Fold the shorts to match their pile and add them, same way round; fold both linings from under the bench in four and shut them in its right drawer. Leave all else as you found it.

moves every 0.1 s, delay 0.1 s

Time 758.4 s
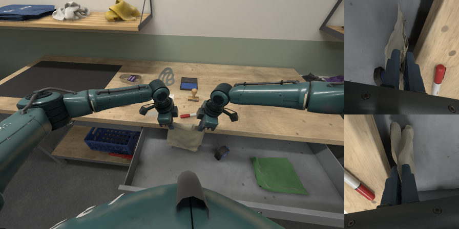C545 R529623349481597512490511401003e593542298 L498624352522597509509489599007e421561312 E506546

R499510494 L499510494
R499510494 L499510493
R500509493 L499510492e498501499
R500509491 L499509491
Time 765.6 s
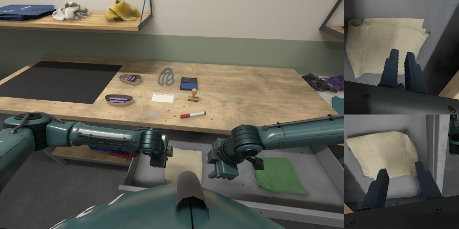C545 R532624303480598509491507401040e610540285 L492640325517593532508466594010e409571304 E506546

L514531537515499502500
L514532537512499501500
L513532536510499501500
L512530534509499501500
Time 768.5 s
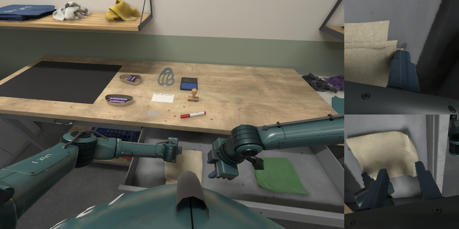C545 R532624304480598509491507401040e610540285 L501669352512581557508442581000e433587301 E506546

L497502499
L496502499
L495502498
L494502498e495497501
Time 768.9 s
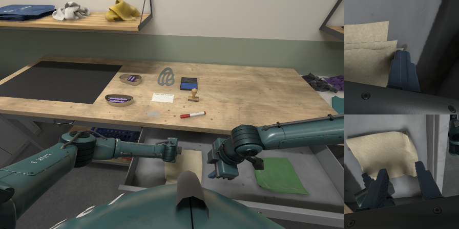C545 R532624303480598509491507401040e610540285 L500668351513581557508442581000e431586301 E506546

L493502498
L493502498
L494502498
L494502498
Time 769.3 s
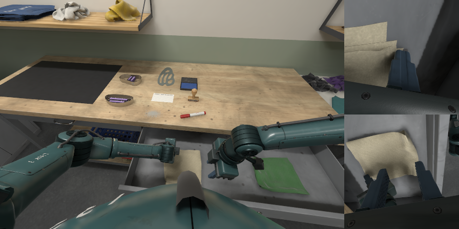C545 R532624304480598509491507401040e610540285 L498668351513581557508442581000e429586301 E506546

L494502498
L494502498
L494502498
hold
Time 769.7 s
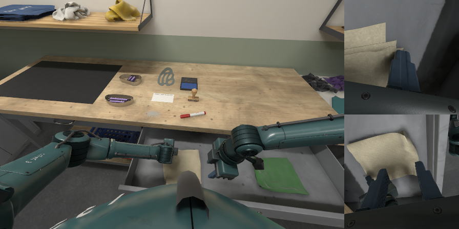C545 R532624304480598509491507401040e610540285 L496668350513581557508442581000e427586301 E506546

hold
L498502499
hold
L499501499
R502500500 L499497499
R503500499 L499492499
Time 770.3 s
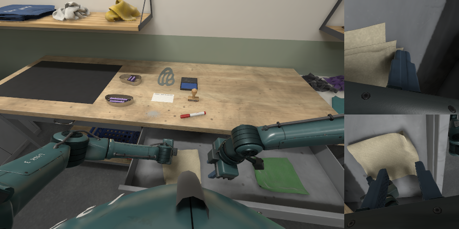C545 R533624303480598509491507401040e610540285 L495668349512582556508443581000e427585301 E506546

R504501499 L499488500
R506501499 L499486499
R514504498505500499500 L498481495
R523506497511499499500 L496475491
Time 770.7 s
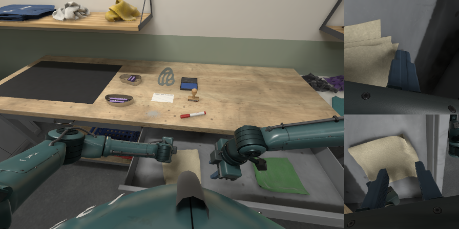C545 R536625303480597512491510401040e613541282 L495662348512582556508443581000e424583302 E506546

R528507495514499499500 L494472489e484486504
R528507495514499500500 L494472489
R527507495513498500500e524512459 L494472489
R528507494514498499505e522515454 L493472488
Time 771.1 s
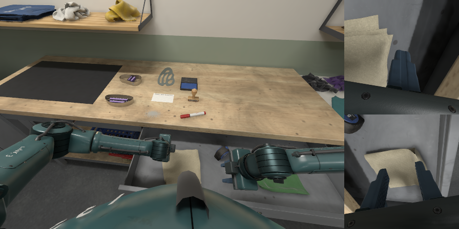C545 R548629301481593531493530405040e624545266 L492649343512582556508443581000e417577303 E506546

R528505487516498499500e522514444 L484472488498499500500
R528502479517499499500e519508438 L474473487497499501500
R528499475518499499500e514500435 L470472486496499502500
R527499475518498499500e509492439 L470472486496499502500
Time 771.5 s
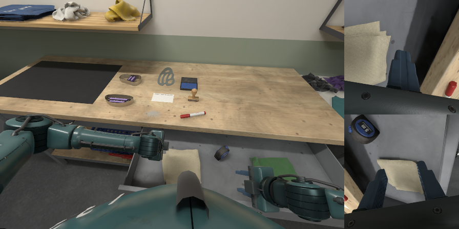C545 R561630293482583553496553415045e632548240 L483637337511584553508446584000e405570302 E506546

R526499476518498498500e504487448 L471474487496499502500
R525499477517498498505 L473475488497499502500
R517502476516498499500 L473482491497500502500
R506506474515498499500 L472491494496500502500
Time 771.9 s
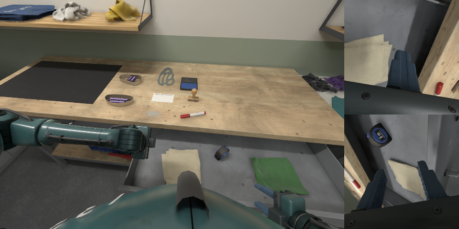C545 R571630282482568571499572431050e633543223 L471626332508587549509450586000e394562298 E506546

R499508472516498499500 L471497496496499502500
R497509470517498499500e498525510 L470497497496499502500
R497509468517498500500e496531507 L469497496496499502500
R498510465518498499500e493537504 L469497496496499501500
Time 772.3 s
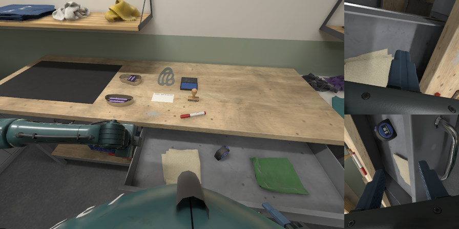C545 R571634269481550584503586449050e632552226 L458624330505589544509455589000e384556290 E506546

R495517471516498499500e489544504 L468497496497499501500
R490531483512499500500e483552506 L466499497
R486541492510499500500 L465501497
R485544494510499499500 L465501498
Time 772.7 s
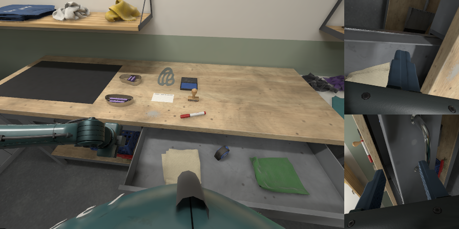C545 R568646261479532592504595468050e625573229 L443624329504591542509458590000e375551279 E506546

R489533495507499499500 L474500498
R495516498503500499500 L487500499
hold
hold
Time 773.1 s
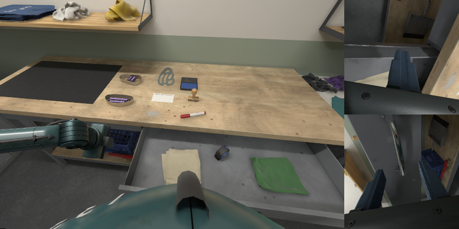C545 R565655259479525594505597475050e618584229 L436624328504591542509458590000e371549273 E506546

hold
R500500500
hold
R500501499
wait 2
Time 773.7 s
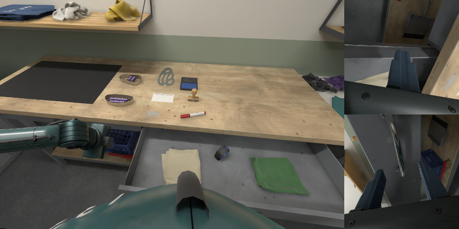C545 R565655259479526594506597475050e618584229 L436624328504591542509458590000e372549273 E506546

hold
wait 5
R500502510500500500493
R500504520
R499504524
